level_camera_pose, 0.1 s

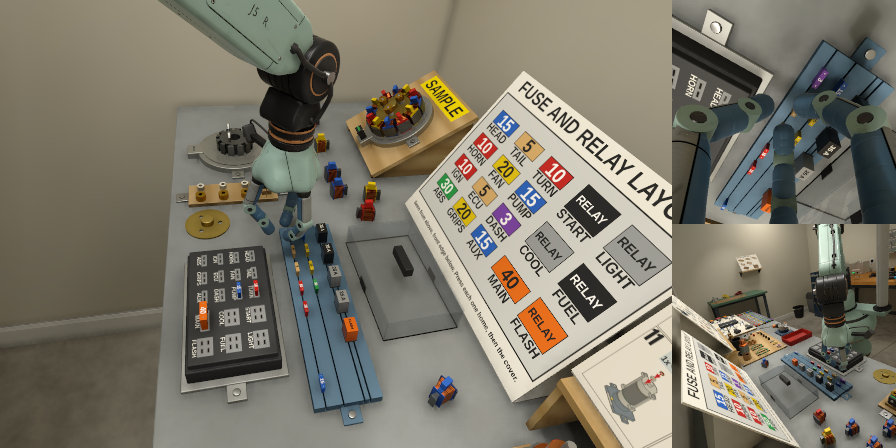R -44 452 497, -7 100 -2, 97 8 23, 18, tips 0 -17 146, 15 8 146, -15 8 146. Base. Camera 520, 6 66 75, 100 -9 0
R489613374493600498597508523018t500500500i500500500m500500500 B500500500

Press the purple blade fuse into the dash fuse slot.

R492615381493600498597507523018
